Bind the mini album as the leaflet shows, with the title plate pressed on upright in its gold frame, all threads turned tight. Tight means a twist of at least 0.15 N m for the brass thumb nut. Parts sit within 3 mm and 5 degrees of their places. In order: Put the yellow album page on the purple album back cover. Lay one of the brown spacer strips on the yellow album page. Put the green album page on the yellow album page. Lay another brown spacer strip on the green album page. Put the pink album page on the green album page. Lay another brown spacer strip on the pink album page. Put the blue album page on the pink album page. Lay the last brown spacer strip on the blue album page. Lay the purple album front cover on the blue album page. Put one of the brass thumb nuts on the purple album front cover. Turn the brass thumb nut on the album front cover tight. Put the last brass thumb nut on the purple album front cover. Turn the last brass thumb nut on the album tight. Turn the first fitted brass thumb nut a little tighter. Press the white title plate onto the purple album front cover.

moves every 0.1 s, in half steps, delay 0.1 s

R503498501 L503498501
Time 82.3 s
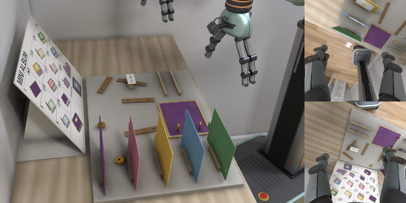C537 R507615533500600500553500415126t500425646i512574647m488574647e571582574 L551615445500600500447500585126t500575645i512426647m488426647e619575483

B501502499
B504507497
B507514494
B511521491
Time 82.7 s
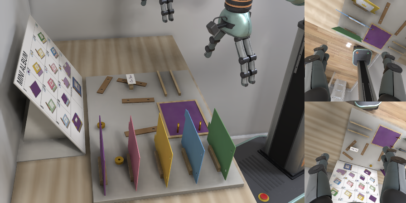C537 R507615533500600500553500415126t500425646i512574647m488574647e571582573 L551615444500600500447500585126t500575645i512426647m488426647e619575482

B515528487
B519534485
B522539482
B525545480
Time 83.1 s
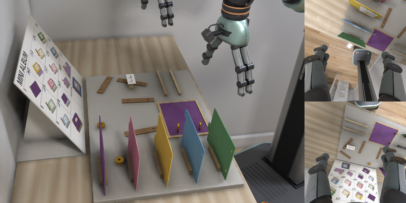C537 R507615523500600500549500413126t500425646i512574647m488574647e572582563 L547615433500600500451500587126t500575645i512426647m488426647e617575470

B527549478
B529552476
B531555475
B533559473
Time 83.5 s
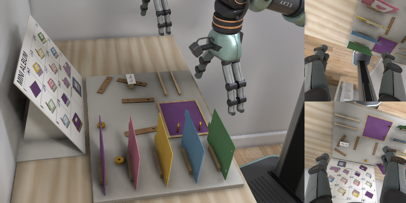C537 R506615509500600500543500410126t500425646i512574647m488574647e573582545 L539615416500600500457500590126t500575645i512426647m488426647e611575449

B534561472
B534560473
B534561473
B535562472
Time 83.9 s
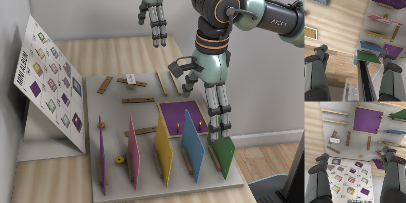C537 R502615490500600500535500406126t500425646i512574647m488574647e573582521 L528615395500600500465500594126t500575645i512426647m488426647e603575423

B534560472
B533558473
B530555475
B528551477
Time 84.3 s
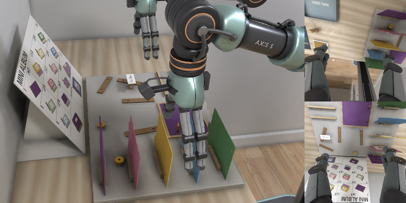C537 R498615473500600500527500404126t500425646i512574647m488574647e571582497 L516615376500600500473500596126t500575645i512426647m488426647e592575397

B526546479
B524542481
B520536484
B517531486
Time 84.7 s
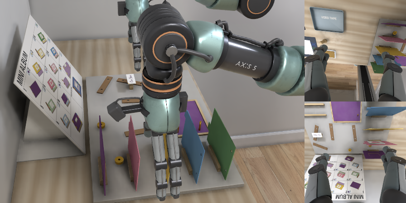C537 R494615460500600500521500402126t500425646i512574647m488574647e568582479 L505615362500600500479500598126t500575645i512426647m488426647e583576377

B514526488
B510519492
B506512495
hold
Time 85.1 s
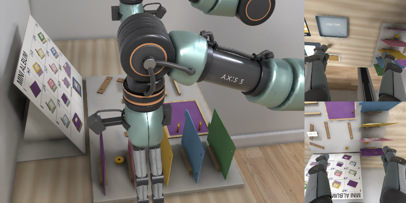C537 R491615453500600500518500402126t500425646i512574647m488574647e565582469 L499615355500600500482500598126t500575645i512426647m488426647e577576367

hold
hold
hold
hold
